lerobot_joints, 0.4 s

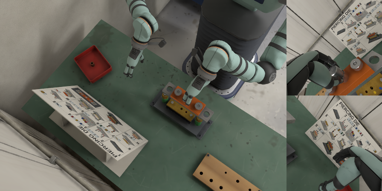R joints 64 43 -35 95 76 -108 81, 605 -169 182, 0 1 -100, 100 0 0, 66, tips 12 0 104, 18 79 105, 3 78 106. L joints 64 15 -17 96 58 -131 85, 602 81 241, 15 -2 -99, -99 -5 -14, 16, tips 12 -25 104, 19 -55 105, 3 -52 105. Torso joints 244. Base. Camera 957 218 1303, -23 -25 -94, -60 79 -6
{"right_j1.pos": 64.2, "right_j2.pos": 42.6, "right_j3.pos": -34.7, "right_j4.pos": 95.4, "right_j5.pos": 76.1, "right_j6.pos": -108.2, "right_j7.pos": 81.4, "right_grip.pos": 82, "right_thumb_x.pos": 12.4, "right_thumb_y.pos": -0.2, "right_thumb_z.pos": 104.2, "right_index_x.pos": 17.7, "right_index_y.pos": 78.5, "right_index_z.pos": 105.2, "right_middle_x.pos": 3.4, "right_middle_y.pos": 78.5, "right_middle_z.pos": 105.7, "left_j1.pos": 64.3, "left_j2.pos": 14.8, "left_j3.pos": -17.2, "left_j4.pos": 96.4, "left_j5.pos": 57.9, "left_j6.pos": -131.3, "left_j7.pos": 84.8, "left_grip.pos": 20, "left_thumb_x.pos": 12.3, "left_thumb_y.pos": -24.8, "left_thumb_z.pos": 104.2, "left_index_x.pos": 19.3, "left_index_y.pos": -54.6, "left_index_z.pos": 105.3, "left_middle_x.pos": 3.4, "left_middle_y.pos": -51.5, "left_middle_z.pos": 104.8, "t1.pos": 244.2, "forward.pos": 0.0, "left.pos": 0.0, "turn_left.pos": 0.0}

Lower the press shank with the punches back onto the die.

{"right_j1.pos": 63.4, "right_j2.pos": 44.1, "right_j3.pos": -34.0, "right_j4.pos": 96.0, "right_j5.pos": 76.6, "right_j6.pos": -107.7, "right_j7.pos": 79.7, "right_grip.pos": 82, "right_thumb_x.pos": 12.3, "right_thumb_y.pos": 0.0, "right_thumb_z.pos": 104.2, "right_index_x.pos": 17.8, "right_index_y.pos": 79.4, "right_index_z.pos": 105.5, "right_middle_x.pos": 3.0, "right_middle_y.pos": 78.8, "right_middle_z.pos": 105.8, "left_j1.pos": 61.7, "left_j2.pos": 13.5, "left_j3.pos": -21.6, "left_j4.pos": 95.9, "left_j5.pos": 52.3, "left_j6.pos": -125.0, "left_j7.pos": 84.9, "left_grip.pos": 1, "left_thumb_x.pos": 15.7, "left_thumb_y.pos": -50.1, "left_thumb_z.pos": 93.8, "left_index_x.pos": 17.2, "left_index_y.pos": -37.6, "left_index_z.pos": 98.7, "left_middle_x.pos": 3.9, "left_middle_y.pos": -44.3, "left_middle_z.pos": 101.4, "t1.pos": 244.7, "forward.pos": -0.1, "left.pos": -0.1, "turn_left.pos": 0.0}
